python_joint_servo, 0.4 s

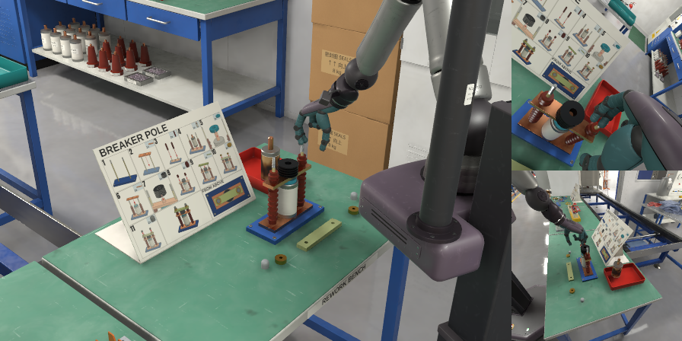R joints 10 35 9 117 -68 -13 43, 522 52 1045, -1 1 -100, 91 42 0, 45, tips 15 17 125, 24 77 125, 6 77 126, -10 40 66, -21 39 60. Torso joints 857. Camera -733 795 1756, 80 -37 -48, -42 -91 1
arm.servo_j([0.168, 0.609, 0.161, 2.045, -1.192, -0.220, 0.750])
arm.gripper.move(0.045)
arm.move_thumb(0.015, 0.017, 0.125)
arm.move_index(0.024, 0.077, 0.125)
arm.move_middle(0.006, 0.077, 0.126)
arm.move_ring(-0.010, 0.040, 0.066)
arm.move_little(-0.021, 0.039, 0.060)
torso.move(0.857)

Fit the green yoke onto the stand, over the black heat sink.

arm.servo_j([-0.099, 0.844, -0.135, 2.133, -0.678, -0.553, 0.317])
arm.gripper.move(0.046)
arm.move_thumb(0.015, 0.016, 0.125)
